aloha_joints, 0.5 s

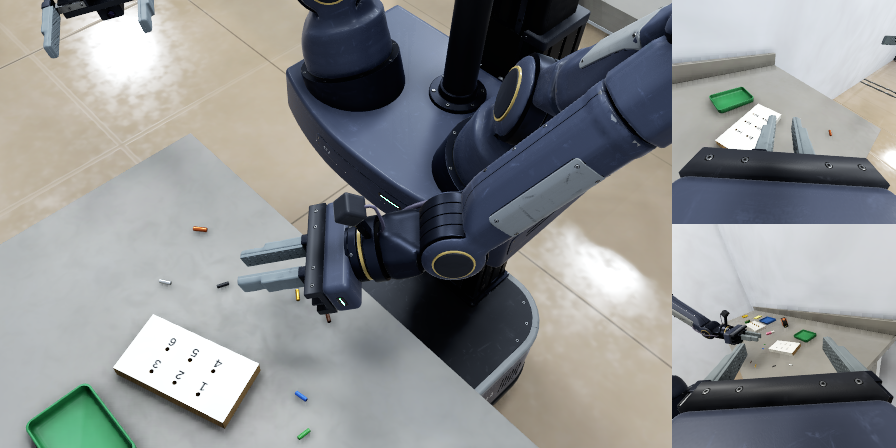R joints 39 10 0 120 71 80 51, 410 -234 228, 53 84 -7, 82 -53 -20, 110. L joints 37 22 30 135 116 33 8, 452 108 124, 66 -67 -34, -69 -72 6, 22. Torso joints 482. Camera 681 494 777, -41 -45 -79, -74 67 0
[0.640, 0.387, 0.517, 2.357, 2.024, 0.579, 0.133, 0.20, 0.677, 0.169, -0.005, 2.098, 1.242, 1.397, 0.889, 1.00, 0.482]

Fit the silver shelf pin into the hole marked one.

[0.243, 0.707, 0.372, 2.180, 2.405, 0.487, -0.248, 0.20, 0.678, 0.169, -0.005, 2.098, 1.241, 1.399, 0.888, 1.00, 0.482]
